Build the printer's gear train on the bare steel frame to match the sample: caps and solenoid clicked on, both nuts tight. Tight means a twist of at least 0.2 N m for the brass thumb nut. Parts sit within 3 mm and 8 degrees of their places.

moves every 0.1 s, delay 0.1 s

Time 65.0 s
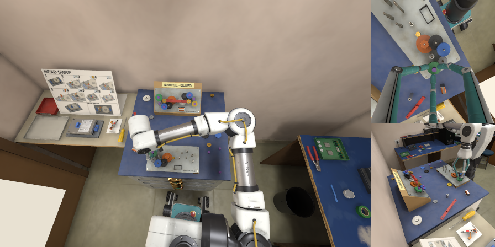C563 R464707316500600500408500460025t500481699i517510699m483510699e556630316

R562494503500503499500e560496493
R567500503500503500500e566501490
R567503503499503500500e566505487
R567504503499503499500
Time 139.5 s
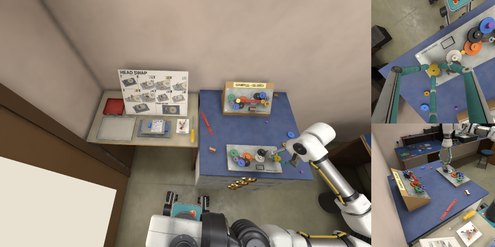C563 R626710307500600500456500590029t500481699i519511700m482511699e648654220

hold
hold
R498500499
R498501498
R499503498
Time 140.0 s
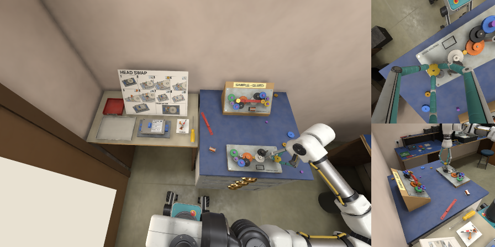C563 R626711307500600499456501590029t500481699i519511700m482511699e648655219

R499503499
R499503499
R499503499
hold
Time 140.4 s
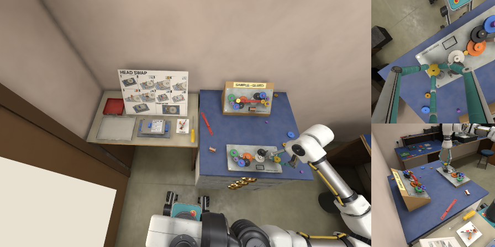C563 R626712307500600499456501590029t500481699i519511700m482511699e648655219

hold
Rt500509498i485491494
hold
hold
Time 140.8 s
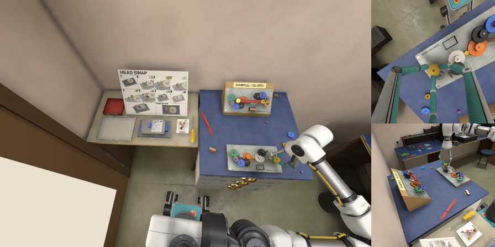C563 R626713306500600499456501590029t500480699i518511699m481511699e648655219

R499501499
R499504499
R499505499
R499504499
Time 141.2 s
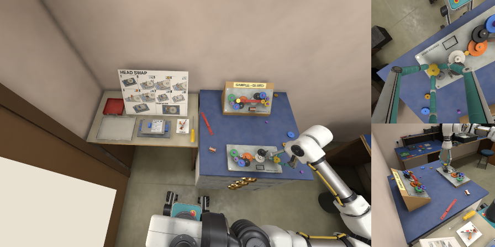C563 R626714307500600499456501590029t500480699i518511699m481511699e649655219

R499503499
R499503499
hold
hold
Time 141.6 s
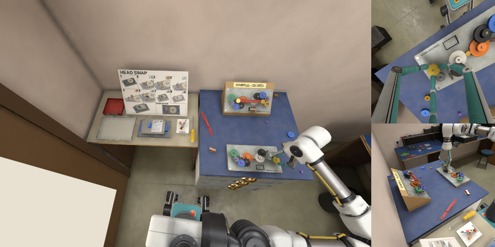C563 R626715307500600500456500590029t500480699i518511699m481510699e648655219

hold
Rt500507498i489494496m511494496
Rt500502499i496498499m504498499
Rt500499500i501500500m499500500
Rt500499500i501500500m499501500
Rt500498500i501501500m498501500
Rt500498500i502501500m498501500
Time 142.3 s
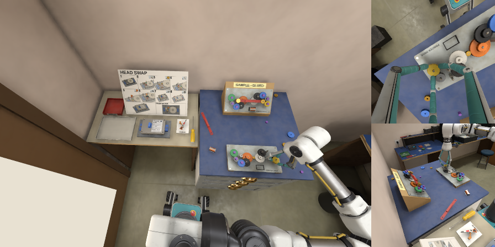C563 R626716307500600500456500590032t500479699i520512699m480512699e648655219

Rt500494500i505503500m495502500
Rm497502500
Rt500496500i502501500
hold
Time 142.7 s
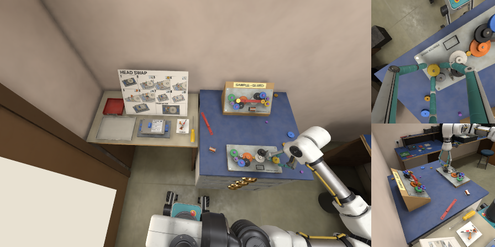C563 R626716306500600499456501590043t500472699i525514699m476514700e648655219

R498496499
R496486500501498500500
R491474501501495500500
R475470505500491500500
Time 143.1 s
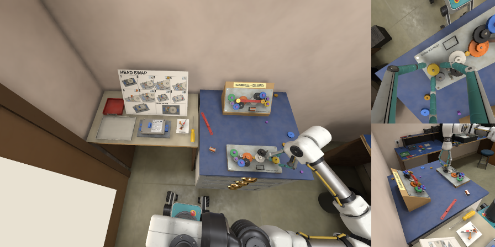C563 R625712307500600500454500589043t500472699i524514699m476514700e648655219

R457473508500488500500
R443483512500487500500
R437492513500487500500
R436499513499487500500
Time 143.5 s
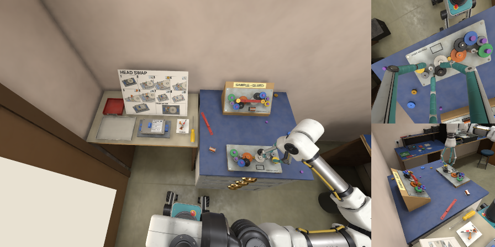C563 R608705311501600500442500581043t500472699i524514699m476514700e648652231

R436501513499486500500
R436501513500486501500
R435501513500486501500
R435501512500487501500
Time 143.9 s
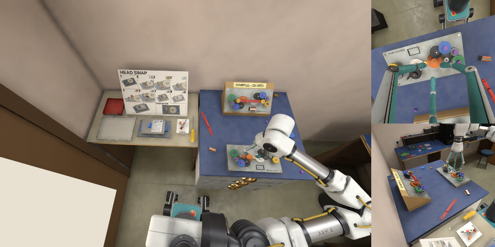C563 R586706315501600500429501570043t500472699i524514699m476514700e645649248

R435501512500487501500
R436501513501487501500
R436502513501486501500
R438508512500486500500e472469546
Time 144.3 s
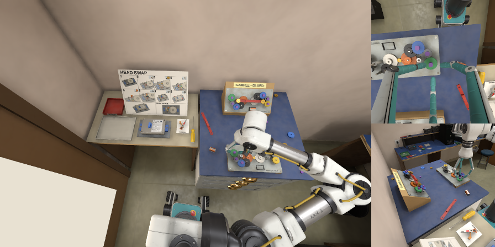C563 R564707320500600500418500558043t500472699i524514699m476514700e638647269

R441515511500486500500e470472542
R454526509500487500500e477486532
R468537505500487501500
R484537503501491501500
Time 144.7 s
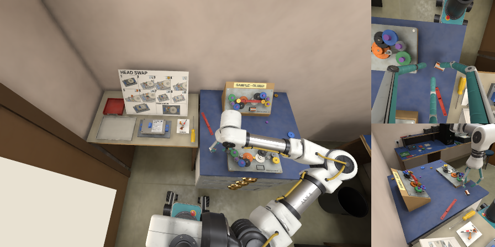C563 R548715323501600499410501543043t500472699i524514699m476514700e629641283

R493530500501494501500
R498517499
hold
R499501500
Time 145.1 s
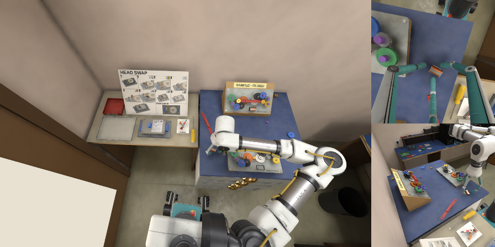C563 R546724324500600500408500538043t500472699i524514699m476514700e628646284

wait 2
Rt500505500i496498500m504497500
hold
Rt500505500i496498500m504497500
Rt500505500i496498500m505498500
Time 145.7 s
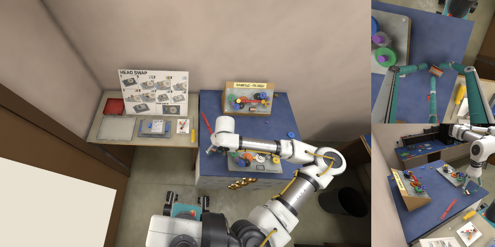C563 R546724324500600500408500538034t500476699i521512699m479511700e628646284

Rt500505500i496498500m505498500
Rt500505500i496497500m505498500
Rt500505500i496497500m504497500
Rt500505500i496497500m504497500
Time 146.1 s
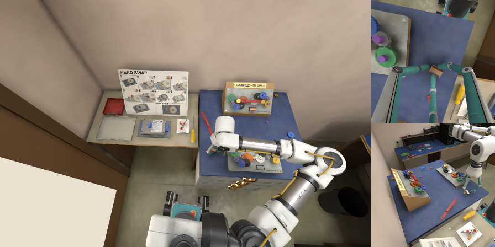C563 R546724324500600500408500538023t500483699i516509699m484509700e628646284

Rt500505500i499500500m501500500
Rt500502499i497499499m504498499
Rt500505498i492496497m509495497
R499499499t500508496i486492494m515491494
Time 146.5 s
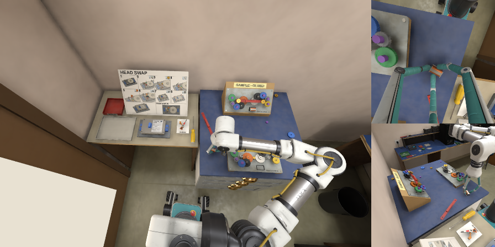C563 R546724324500600500408500538019t500486699i515509699m486508700e628646284

R499492499500499500500t500510497i485491495m515491494
R499480499500498500500t500509497i486492495m515493494
R504466497500497500500i486493495
R512455494500495500500
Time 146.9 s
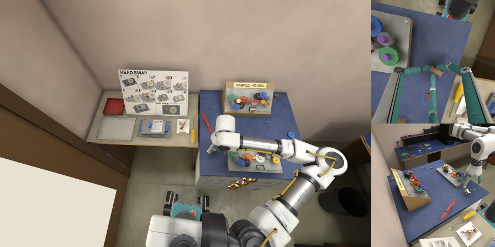C563 R546718324500600500407500537017t500487699i515508699m487507699e628644283

R525455488500494500500e518482471
R538464482500493500500e525489459
R548477478500493500500e531500448
R553488476500493500500e531509444
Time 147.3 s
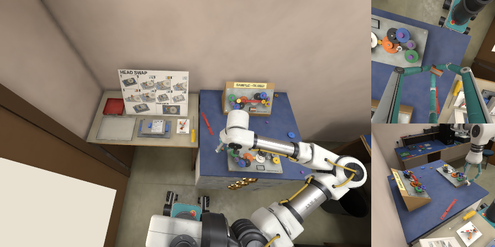C563 R558705319500600500404499529017t500487699i515508699m487507699e636639270

R555494476500493499500e529513441
R556496476499493499500
R556496475499493499500
R555496475499493499500
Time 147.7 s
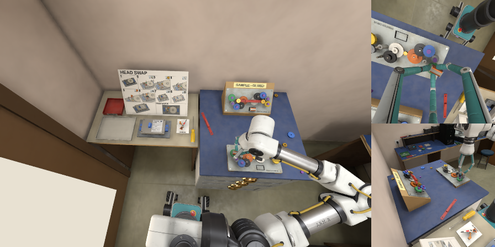C563 R578704311499600500402499521017t500487699i515508699m487507699e645644250

R555497475500493499500
R555498476500493499500i485494495
R553506477500494499500
R548518478500494499500
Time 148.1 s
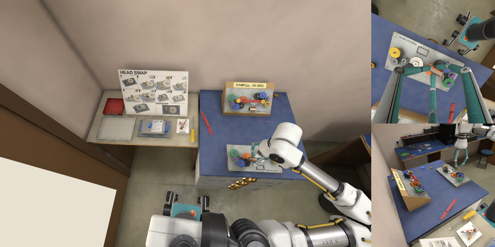C563 R597704303500600500401499512017t500487698i514508699m487507699e649651229

R537527483500494499500
R522531489500494499500
R509525495500495499500
R501514499
